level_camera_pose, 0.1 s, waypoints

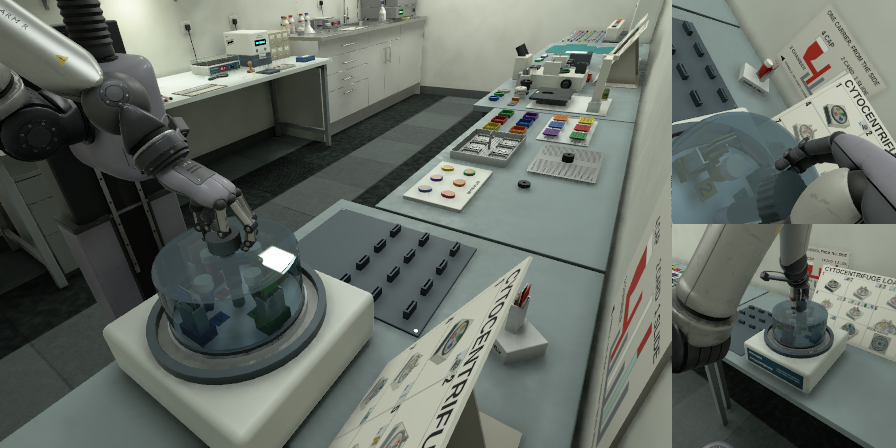R -161 277 429, 0 100 0, 94 0 -33, 51, tips 13 8 105, 19 71 105, 6 71 105, -8 34 55. Base. Camera 489, -3 52 85, 100 5 0
R460569357500600500594500467051t500500500i500500500m500500500r500500500 B500500500

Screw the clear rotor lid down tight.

R460569357501600500597499523051t500499500
